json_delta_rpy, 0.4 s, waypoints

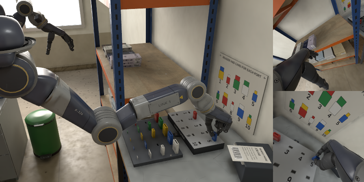R 684 -329 49, 2 -1 -100, 94 -35 2, 1, tips 16 35 124, 17 56 126, 7 45 62, -10 43 56, -22 42 51. L 326 354 260, 0 0 -100, -100 0 0, 96, tips 15 12 123, 21 -106 124, 4 -106 125, -13 -107 122, -28 -104 102. Base. Camera 66 -790 583, 46 77 -44, 85 -52 -2

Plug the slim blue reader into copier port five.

{"right": {"position": {"x": 0.0, "y": 0.6, "z": 6.0}, "rotation": {"roll": 0.0, "pitch": 0.1, "yaw": 0.0}, "grip": 0.10, "thumb": {"thumb_x": -0.3, "thumb_y": -5.3, "thumb_z": 0.0}, "index": {"index_x": -1.4, "index_y": 7.2, "index_z": -0.1}, "middle": {"middle_x": 0.0, "middle_y": -1.0, "middle_z": 4.5}, "ring": {"ring_x": 0.0, "ring_y": -2.5, "ring_z": 3.5}, "little": {"little_x": 0.5, "little_y": -1.5, "little_z": 3.0}}, "left": {"position": {"x": 0.4, "y": 0.1, "z": -0.4}}, "base": {"forward": -0.1, "left": 0.1, "turn_left": 0.0}}
